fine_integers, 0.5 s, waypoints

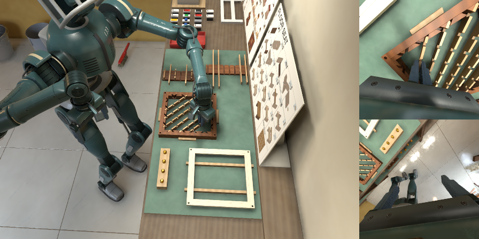R 360 -298 1188, 0 0 -100, 0 -100 0, 110. L 551 109 899, -1 1 -100, -96 27 1, 5. Base. Camera 972 -673 2057, -35 51 -79, 84 55 -2
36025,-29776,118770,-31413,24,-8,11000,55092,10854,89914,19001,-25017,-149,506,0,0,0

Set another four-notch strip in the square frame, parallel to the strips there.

35993,-29734,118761,-31412,32,-1,11000,55214,10842,88714,19200,-24953,-87,7,-10,-31,3
